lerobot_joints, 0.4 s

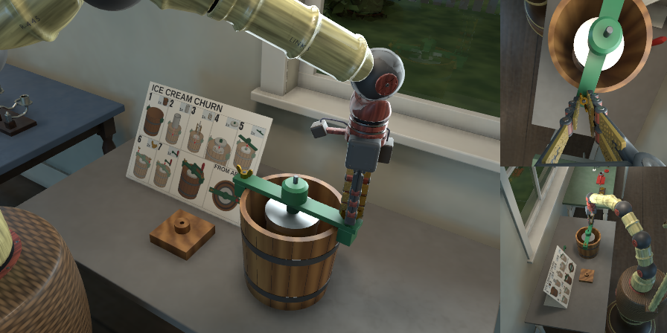R joints 52 30 25 64 0 61 25, 461 -561 262, 0 -1 -100, 97 23 -1, 15. Torso joints 201. Base. Camera -210 -704 809, 73 40 -56, 49 -87 2
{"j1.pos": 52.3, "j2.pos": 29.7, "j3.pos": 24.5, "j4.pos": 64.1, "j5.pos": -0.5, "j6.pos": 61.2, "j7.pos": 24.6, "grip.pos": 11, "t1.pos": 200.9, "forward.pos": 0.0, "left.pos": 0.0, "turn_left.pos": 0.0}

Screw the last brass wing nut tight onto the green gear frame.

{"j1.pos": 52.5, "j2.pos": 29.8, "j3.pos": 24.3, "j4.pos": 64.2, "j5.pos": 0.1, "j6.pos": 61.3, "j7.pos": 77.3, "grip.pos": 0, "t1.pos": 200.9, "forward.pos": 0.0, "left.pos": 0.3, "turn_left.pos": 0.0}
